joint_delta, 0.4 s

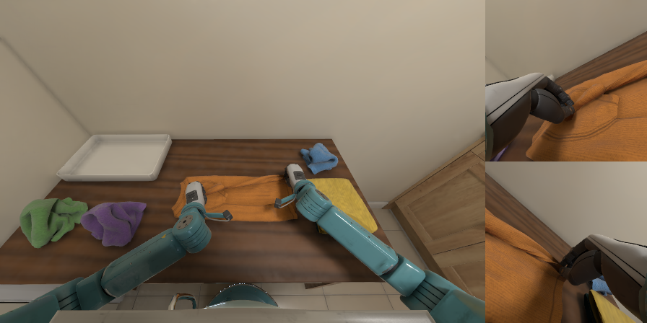R joints 19 31 -41 111 -19 -59 60, 524 -178 823, 42 0 -91, 91 -5 42, 0, tips 15 45 121, 20 57 125, 4 54 124. L joints 18 27 -55 120 -34 -87 85, 447 145 827, 41 -1 -91, -83 -42 -37, 0, tips 17 -43 122, 21 -57 126, 4 -54 123. Torso joints 300. Base. Head 0 49. Camera 149 0 1353, 66 0 -75, 0 -100 0

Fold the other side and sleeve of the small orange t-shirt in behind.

R500500500500500500500523t500482503i501509500m500511501 L500500500500500500500521t498515502i500491499m500488503 B500500500 E501500
